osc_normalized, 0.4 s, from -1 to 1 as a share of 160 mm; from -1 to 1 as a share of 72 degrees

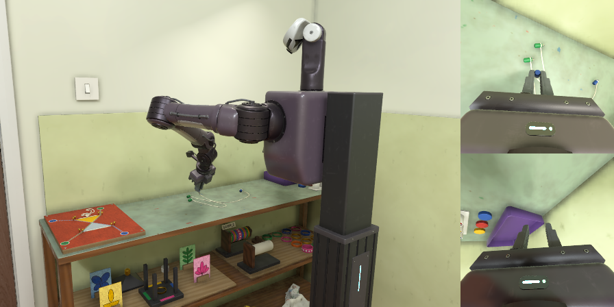R 602 -344 147, 55 -32 -77, 69 69 21, 34. L 601 85 77, 58 -16 -80, 13 -95 28, 12. Base. Camera -720 862 525, 80 -57 -19, -58 -81 2

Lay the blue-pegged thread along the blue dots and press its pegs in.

[0.024, 0.113, -0.046, 0.011, -0.001, 0.010, 0.38, 0.000, 0.000, 0.000, 0.000, 0.000, 0.000, 1.00, 0.000, 0.000, 0.000]
